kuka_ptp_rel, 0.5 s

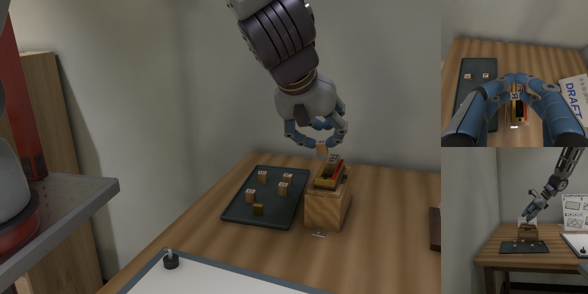R joints -21 25 125 -89 -30 124, 755 317 932, 22 63 -75, 98 -14 16, 0, tips 18 -5 146, 18 8 146, -18 15 146, -18 -15 147. Torso joints 381. Base. Camera 776 -327 1148, -29 89 -35, 96 29 -6

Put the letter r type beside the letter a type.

PTP_REL {A1 1.42, A2 0.85, A3 -0.38, A4 0.33, A5 -0.02, A6 -1.74}
